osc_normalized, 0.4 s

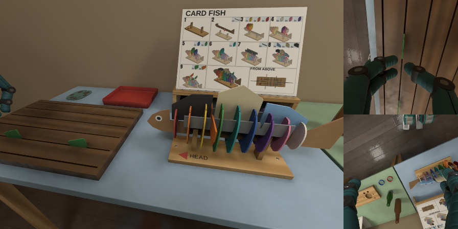R 316 -196 484, 0 0 -100, 0 100 0, 126, tips 0 -75 146, 12 74 147, -12 74 147. L 214 608 100, -5 -3 -100, 92 38 -6, 9, tips 0 14 146, 12 -13 147, -12 -12 146. Base. Head 32 32. Camera 184 47 285, 72 44 -53, 52 -85 0

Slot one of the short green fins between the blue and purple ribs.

[0.000, 0.000, 0.000, 0.000, 0.000, 0.000, -1.00, 0.000, 0.000, 0.000, 0.000, 0.000, 0.000, 0.000, 0.000, 0.000, -0.013, 0.013, -0.265, -0.002, 0.012, -0.013, 0.85, 0.000, 0.000, 0.000, 0.000, 0.000, 0.000, 0.000, 0.000, 0.000, 0.000, 0.000, 0.000, 0.000, 0.000]
